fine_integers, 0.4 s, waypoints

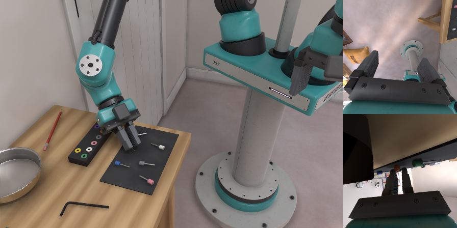R 698 24 29, 5 76 -65, -100 8 1, 13. L 572 387 293, 0 0 -100, 0 -100 0, 94. Camera 982 490 538, -53 -59 -61, -74 67 0
69790,2354,2916,-16325,17710,7597,1253,57184,38714,29335,31413,-1,4,9400

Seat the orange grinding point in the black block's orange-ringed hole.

69790,2349,2916,-16325,17710,7596,11,57187,38710,29335,31413,-2,4,9400
